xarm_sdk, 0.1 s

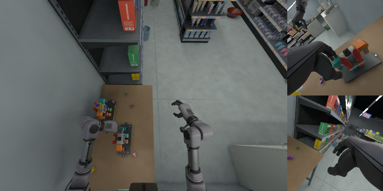R 404 -214 331, 31 29 -90, 94 7 34, 50, tips 15 15 124, 23 79 125, 5 79 125, -11 40 66, -27 37 60. L 267 208 234, -3 0 -100, 4 100 0, 48, tips 15 -15 125, 23 -78 126, 5 -78 126, -11 -40 66, -27 -38 59. Base. Head 0 66. Camera 219 0 980, 41 0 -91, 0 -100 0
right.set_servo_cartesian([403.8, -214.2, 330.9, 159.2, -14.6, 99.9])
right.set_gripper_position(438)
right.move_thumb(15.1, 14.8, 124.3)
right.move_index(23.4, 79.3, 125.2)
right.move_middle(5.0, 79.3, 125.4)
right.move_ring(-11.3, 39.9, 66.2)
right.move_little(-27.0, 37.5, 59.5)
left.set_servo_cartesian([266.8, 208.5, 234.2, -179.8, -1.5, 177.7])
left.set_gripper_position(426)
left.move_thumb(14.8, -15.2, 124.6)
left.move_index(23.3, -78.4, 125.7)
left.move_middle(5.0, -78.1, 125.9)
left.move_ring(-11.3, -39.8, 65.6)
left.move_little(-27.0, -37.6, 59.3)
base.move(0.0, 0.0, 0.0)
head.move(0.1, 66.0)

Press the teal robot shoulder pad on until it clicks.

right.set_servo_cartesian([403.8, -214.3, 330.8, 159.2, -14.6, 99.9])
right.set_gripper_position(442)
right.move_thumb(15.1, 14.5, 124.3)
right.move_index(23.0, 79.5, 125.2)
right.move_little(-27.0, 37.5, 59.6)
left.set_servo_cartesian([265.6, 208.5, 225.2, -179.7, -2.0, 177.7])
left.set_gripper_position(428)
left.move_thumb(15.1, -15.3, 124.6)
left.move_index(23.1, -78.4, 125.7)
left.move_middle(5.0, -77.5, 125.8)
left.move_ring(-11.4, -40.0, 65.5)
left.move_little(-27.1, -37.6, 59.2)
base.move(0.0, -0.1, 0.0)
